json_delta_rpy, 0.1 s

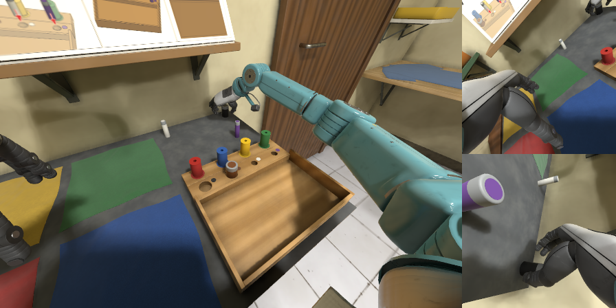R 796 -353 42, 49 -29 -82, 51 86 0, 50, tips 15 14 125, 22 79 125, 4 79 125. L 461 105 187, 0 0 -100, -100 0 0, 96, tips 15 12 123, 21 -106 124, 4 -106 125. Base. Head -32 42. Camera 250 -44 359, 63 -39 -67, -53 -85 0

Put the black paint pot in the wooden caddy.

{"right": {"position": {"x": 6.5, "y": -4.5, "z": -0.4}}}
